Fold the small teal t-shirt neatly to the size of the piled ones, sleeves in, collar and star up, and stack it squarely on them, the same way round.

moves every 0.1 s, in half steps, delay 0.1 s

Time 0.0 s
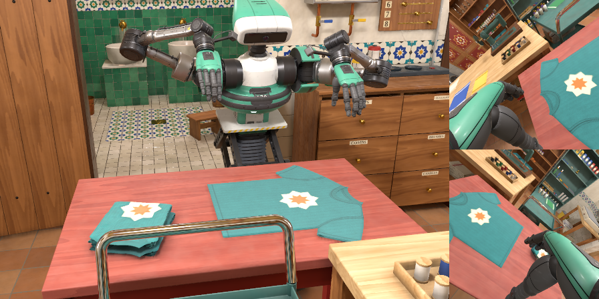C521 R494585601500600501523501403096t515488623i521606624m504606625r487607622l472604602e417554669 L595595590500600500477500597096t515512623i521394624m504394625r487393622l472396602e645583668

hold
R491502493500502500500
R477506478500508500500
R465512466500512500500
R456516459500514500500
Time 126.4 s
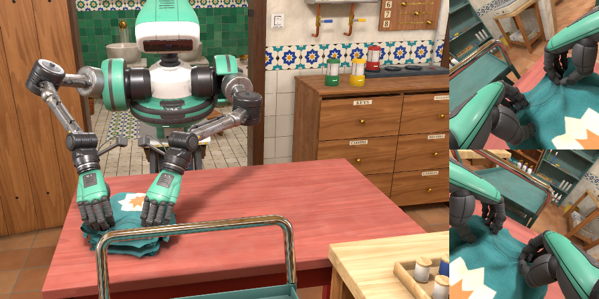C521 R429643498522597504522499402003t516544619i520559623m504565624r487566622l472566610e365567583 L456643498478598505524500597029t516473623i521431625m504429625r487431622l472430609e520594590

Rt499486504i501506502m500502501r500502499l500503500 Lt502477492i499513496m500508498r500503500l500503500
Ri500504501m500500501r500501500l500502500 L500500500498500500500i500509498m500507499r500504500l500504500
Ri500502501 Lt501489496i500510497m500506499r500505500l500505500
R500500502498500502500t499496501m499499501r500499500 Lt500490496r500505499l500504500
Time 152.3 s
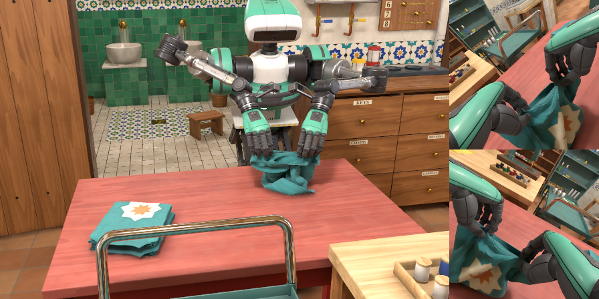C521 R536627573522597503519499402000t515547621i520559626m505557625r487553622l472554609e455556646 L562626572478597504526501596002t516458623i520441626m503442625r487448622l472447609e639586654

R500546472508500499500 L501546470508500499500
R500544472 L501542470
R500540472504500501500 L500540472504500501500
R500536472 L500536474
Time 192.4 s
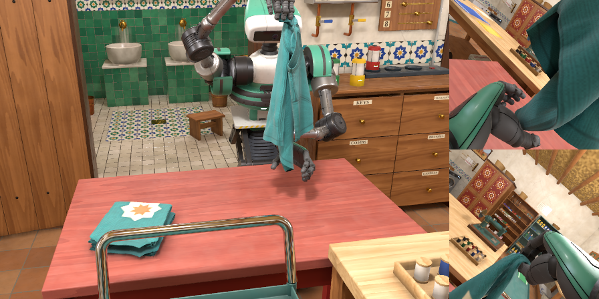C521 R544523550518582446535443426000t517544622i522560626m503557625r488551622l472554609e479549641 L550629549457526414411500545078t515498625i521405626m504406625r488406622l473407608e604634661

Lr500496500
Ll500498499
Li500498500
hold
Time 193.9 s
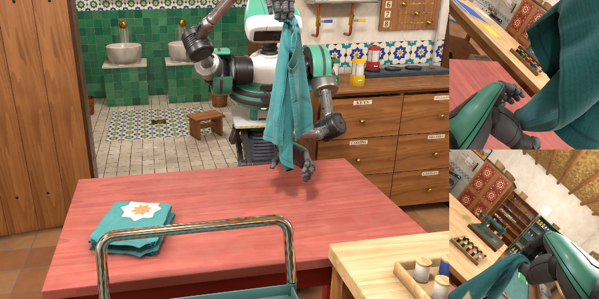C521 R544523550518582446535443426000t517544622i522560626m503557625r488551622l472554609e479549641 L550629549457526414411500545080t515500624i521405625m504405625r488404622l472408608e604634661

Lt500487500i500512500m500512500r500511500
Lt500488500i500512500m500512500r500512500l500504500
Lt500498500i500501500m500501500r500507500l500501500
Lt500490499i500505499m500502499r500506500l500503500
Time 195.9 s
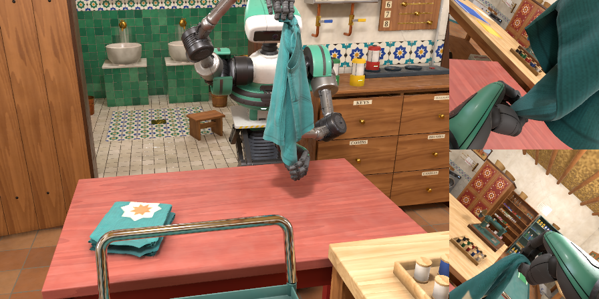C521 R544523550518582446535443426000t517544622i522560626m503557625r488551622l472554609e479549641 L550629549457526414411500545000t516450618i521444624m504444623r488442622l472440610e604634661

Lt502488494i499513495m500504499r500504500l500503500
Li499514495l500503500
hold
Lt503487494r500501500l501502500
Li499514495m500503500r500501500
Lm500503499r500502500
Lt503486493i498515494m501504499l500502500
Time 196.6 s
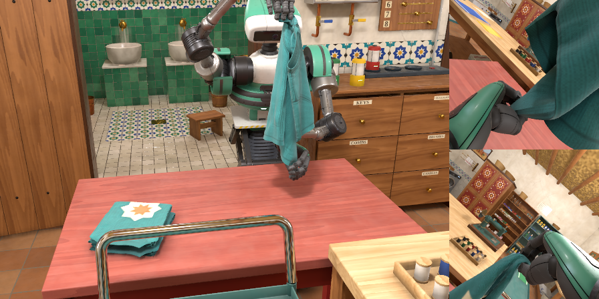C521 R544523550518582446535443426000t517544622i522560626m503557625r488551622l472554609e479549641 L550629549457526414411500545000t515449619i522445625m504446623r488447622l473445610e604634661

Lt503485493i498515494m501504499r500502500
hold
Li498516493m500505498l500501500
Lt503484492r500502500l500502500
Li498516493
Li499517493
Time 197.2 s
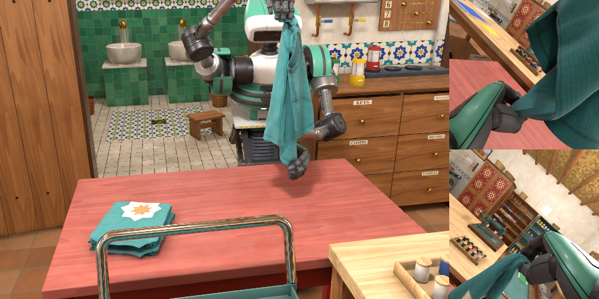C521 R544523550518582446535443426000t517544622i522560626m503557625r488551622l472554609e479549641 L550629549457526414411500545000t514449620i521445625m504447624r488449622l472447610e604634661

Lm500505498
hold
Lm501506497
Lt505484491i500518492
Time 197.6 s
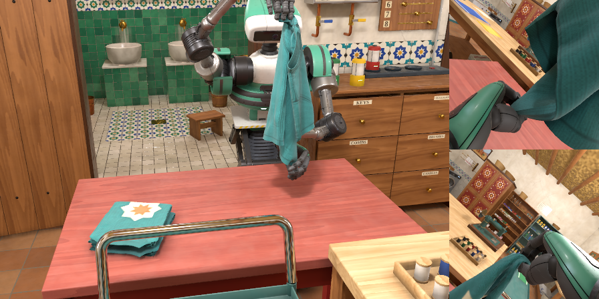C521 R544523550518582446535443426000t517544622i522560626m503557625r488551622l472554609e479549641 L550629549457526414411500545000t514449620i519444626m504446624r488450622l472448610e604634661

hold
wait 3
R488504498500500498500 L517496505501502496500e522498499
R474508496503500494500 L533490509501504492500
R466512495505500493500 L545486513502506488500
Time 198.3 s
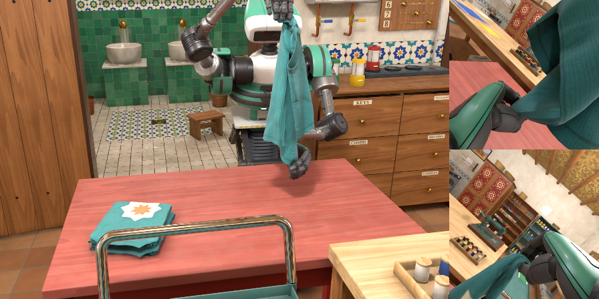C521 R542523550519582446535443426000t517544622i522560626m503557625r488551622l472554609e478550640 L552628549456527414411502546000t514449620i519444626m504446624r488450622l472448610e606634661

R468514495505500491500 L545486513502508486500
R466518495505502491500 L547484513502508486500
R464518494505502491500 L548482514502506486500e555494511
R464520494507500491500 L548480516502506486500e557488511
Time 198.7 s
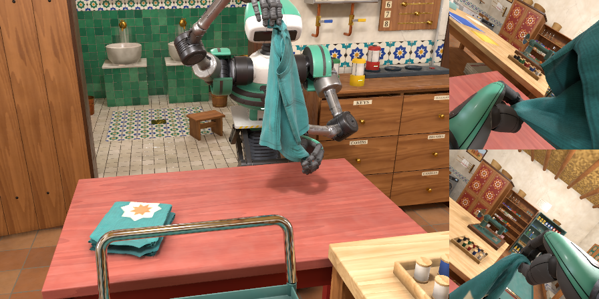C521 R534527548524583449530444423000t517544622i522560626m503557625r488551622l472554609e471554640 L562625552455533417414510551000t514449620i519444626m504447624r488450622l472448610e619634664

R465520492507500491500 L550478514502508484500
R464524494507502491500 L550472514502508484500
R466528495508502489500 L550470516502508484500
R468528495506502489500 L550468516502510484500
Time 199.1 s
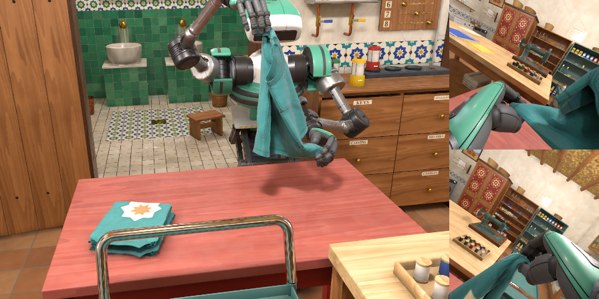C521 R528532547529583453526446420000t517544622i522560626m503557625r488551622l472554609e466557640 L572621555455539420418517555000t514449620i519444626m504447624r488450622l472448610e628632666

R472530496505500491500 L548466514503510482500
R474534496505500491500 L547464513503510480500e553466510
R474538496505500491500 L547462513503510480500e553462510
R472544496507502491500 L545458513503510480500e549462512
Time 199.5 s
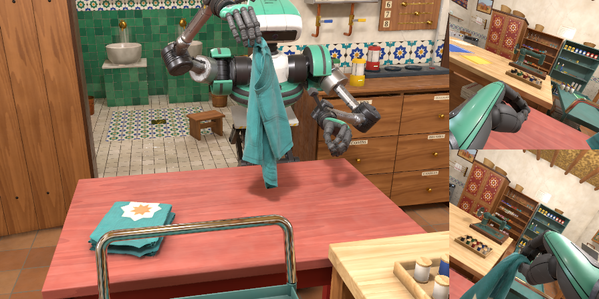C521 R522540546535583456521447418000t517544622i522560626m503557625r488551622l472554609e458564641 L583614558455547424426528561000t514449620i519444626m504447624r488450622l472448610e641625669

R474546496507502491500 L540454514505510481500e543462511
R476550496505500491500 L540448514505510479500r500499500l500499500e543456511
R476552496505500491500 L542444515503510478500t504487493i501516494m500505498e541454512
R476554496505500491500 L542438515503512478500t503495497i501511496m500502499e539450512
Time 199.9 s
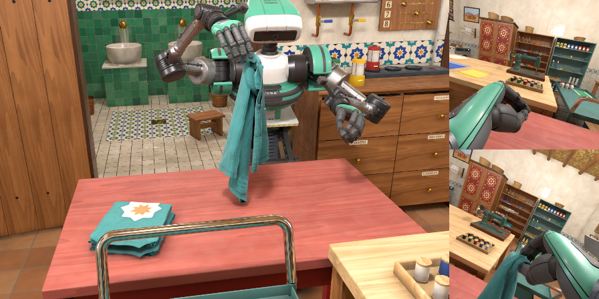C521 R518549546540582459518449416000t517544622i522560626m503557625r488551622l472554609e454569642 L590605561457555428434536567000t514449620i519444626m504447624r488450622l473448610e648618671

R478554497505502491500 L540432514503512478500t501504500i501506498m499500500e535448509
R482556497507502491500e474526514 L538428514504512476500t500510502i500502500m500498501
R484556498507500491500e475524514 L534426513504512476500i500501500m500498501
R488554498505500491500e475524516 L529424511504512476500
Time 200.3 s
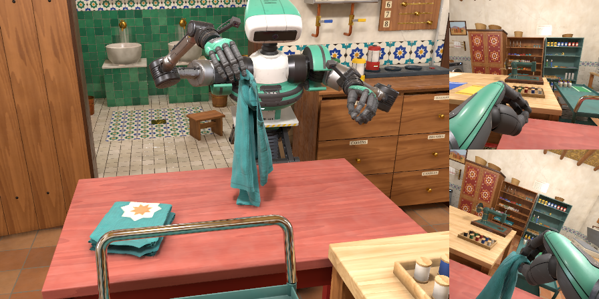C521 R513562545545581463513452413000t517544622i522560626m503557625r488551622l472554609e446576645 L600590564462564434449545573000t514456621i522446626m504445625r488449622l472447610e657605673

R492554499505502491500 L523426510505512479500t500509503i500501501m500501501
R496550499505502491500 L517426507505512479500t500505502i500502501m500504501
R498548502505500491500 L514426504503512478500
R503546505505500493500 L504430503503510478500t500499501
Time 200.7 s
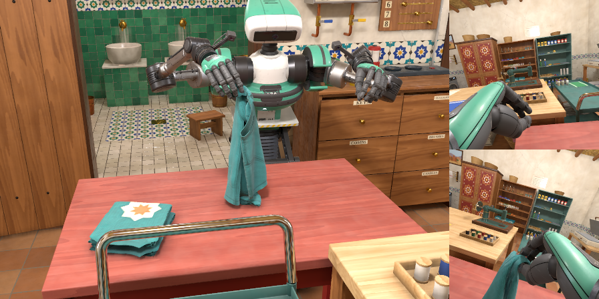C521 R512571545550579465509455411000t517544622i522560626m503557625r488551622l472554609e443580647 L604577565466571439461549578001t514463623i522447626m504447626r488449622l472447610e658598672

R509544505505500493500 L498432502503510480500i500501500
R516544504505500493500 L490434498503510480500t501498501i500501500
R517542505505502493500 L490436496503508482500t501496500
R521540507505502493500 L486440496503508482500t501495500i499502499m500501499
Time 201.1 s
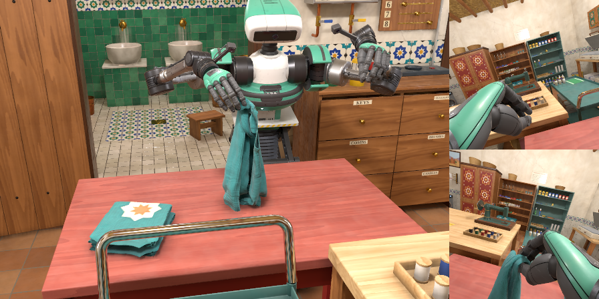C521 R515582546554577468506458410000t517544622i522560626m503557625r488551622l472554609e441585649 L603562565474578443475552582000t515461624i522448626m504449626r488449622l472447610e654587666

R515526506 L488458498502506488500t501491497i499506497m500503498
R506510503 Lt503480492i498512495m501506497
Lt503480491i499512495
Lt502490496i499508497m500503499
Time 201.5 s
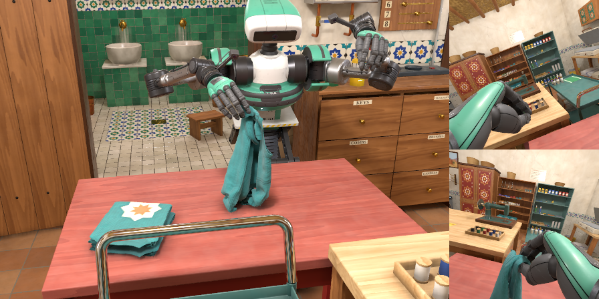C521 R517585547556577468505459409000t517544622i522560626m503557625r488551622l472554609e441587649 L601556565477580444481552583000t514456623i521449626m504451625r488449622l472447610e651584664

L500498500500500500500t501501499i500502499m499500500
hold
hold
L500500502m501500500
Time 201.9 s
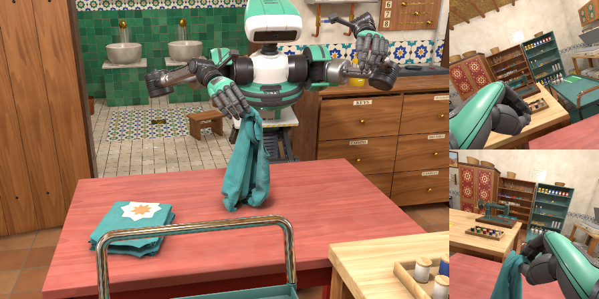C521 R517585547556577468505459409000t517544622i522560626m503557625r488551622l472554609e441587649 L601556565477580444481552583000t514459623i521449625m504451625r488449622l472447610e651584664

hold
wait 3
R506484501497500504500 L506504503502502498500
R512466502495498507500 L513508506502504498500t500499500i500501500m500499500r500499500l500499500
R516454500493498509500 L519510507502504498500t500503500i500496500m500495500r500495500l500495500
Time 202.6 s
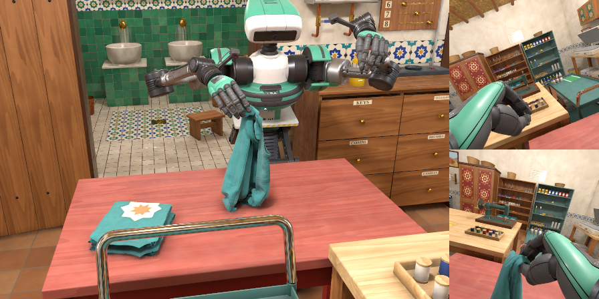C521 R518582547554578467507457410000t517544622i522560626m503557625r488551622l472554609e442586648 L602557565477580445482552584000t515459623i521449625m505450625r488449622l472447610e652584665

R518454501495498509500 L519510507504504499500t500504501i500494500m500493500r500494500
R520454501494498511500 L517510507505506497500t500507501i500490502m500492501r500493500l500493500
R522452499492498511500 L517512507505506497500t501504501i500495500
R522452499490498511500 L519514507505506497500t501505500i500496499m499495500r500495500l500494500
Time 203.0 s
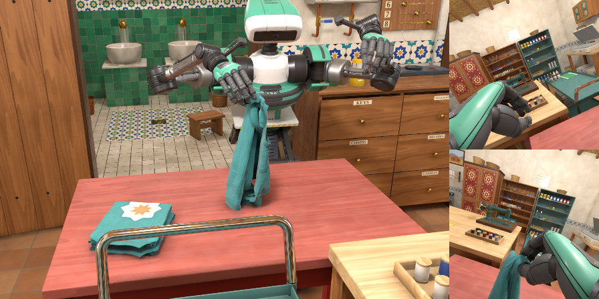C521 R521574547549580465511454412000t517544622i522560626m503557625r488551622l472554609e445583646 L606559566476582448486550585008t514464624i521441627m505443625r488442622l472441610e654585666

R526452500492498511500 L519514509505506497500t500502501i500499499m499498500r500498500l500497500
R528450500492498513500 L519512509505506497500t500504500i500496500m500496500r500496500l500496500
R533450499490496513500 L521512509505506497500
R533450497490496513500e530466488 L521516507505506497500t500504500i500496500m500495500r500495500l500496500
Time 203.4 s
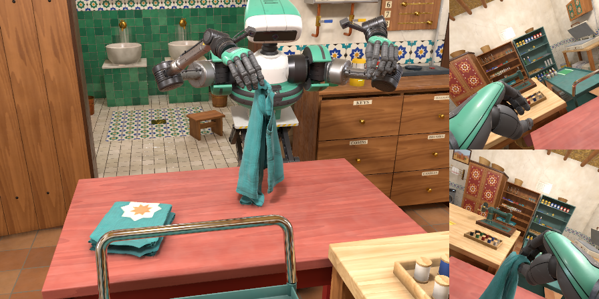C521 R528563546542581460517450415000t517544622i522560626m503557625r488551622l472554609e452577641 L610563568476585452491547588016t515469624i521438625m504438625r488437622l472435610e656586669

R535452497490498513500 L519518507505506495500t500502500i500498500m500498500r500498500l500498500
R538452500490498515500 L519518507507506495500t500504500i500496500m500496500r500496500l500496500
R541454498490496515500 L519516507507508497500t500502500i500498500m500498500r500498500l500498500
R545452497490498513500 L517518507507508497500t500505500i500495500m500495500r500495500l500496500
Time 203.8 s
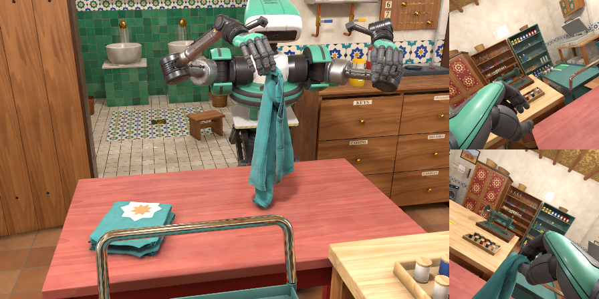C521 R534555545536582456524447419000t517544622i522560626m503557625r488551622l472554609e458571639 L614566570477587456496544590023t515472624i521434625m504434625r488434622l472432610e658587671

R551452496491500509500 L517520507505508495500t500502500i500498500m500498500r500498500l500498500
R564450494491502509500 L515520506505506495500t500505500i500496500m500496500r500496500l500495500
R572450493489502508500 L516520504507506495500t500502500m500498500r500498500l500497500
R576454494489500506500 L512522504507508495500t500504500i500496500m500496500r500496500l500496500
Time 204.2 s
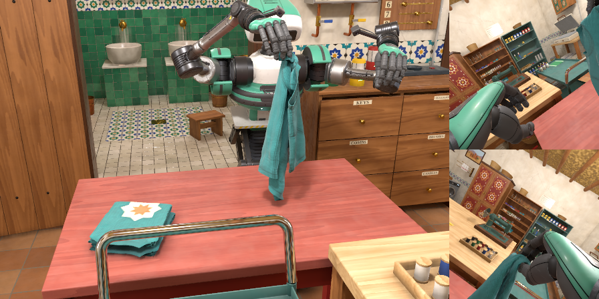C521 R547543543529582450528443423000t517544622i522560626m503557625r488551622l472554609e474563636 L618571571478590462503540592032t515477624i521430625m504430625r488429622l472427610e659588673

R570458493489500506500 L510522504507508495500i500498500m500498500r500498500l500498500
R554468492489502506500 L506522503507508497500t500504500i500496500m500496500r500496500l500496500
R537480498491502507500 L504524503507508497500i500498500m500498500r500498500l500498500
R512504502499500508500 L502526500507508495500t500504500i500497500m500497500r500497500l500497500
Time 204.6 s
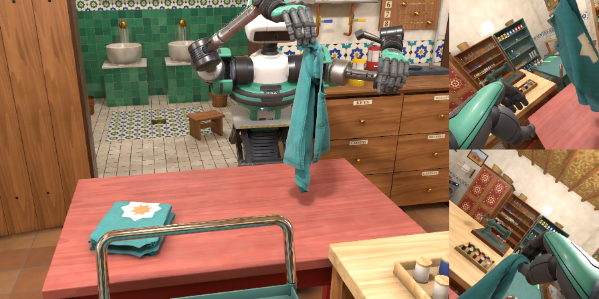C521 R558537541525580445531440426000t517544622i522560626m503557625r488551622l472554609e485558635 L619576572478592467508536593039t515480624i521426625m504426625r488426622l472423610e660589673

R493528509509498507500e490498500 L500524500505508493500t501502500
R477556515515496506500 L498524500505510495500t501503500i500497500m500497500r500497499l500497500
R468570521515496506500 L498524500505510495500
R465578527515496506500 L498526500503508494500t500503500i500497500m500497500r500497500l500497500
